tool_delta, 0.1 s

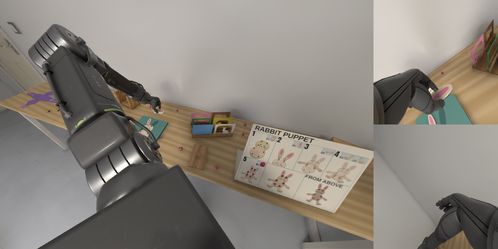R 562 122 -39, 27 21 94, 96 -5 -27, 81, tips 13 -10 103, 18 89 104, 3 90 105, -11 90 102, -24 88 86. L -172 498 598, 12 99 -4, -32 0 -95, 8, tips 13 -26 104, 13 -56 105, 5 -38 53, -9 -36 47, -18 -35 42. Base. Head 56 46. Camera 669, 0 72 69, 100 0 0

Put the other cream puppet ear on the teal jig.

R500500500500500500500 L478496527505500458492t501484495i502516495m500500500r500500500l500500500 B500500500 E499500
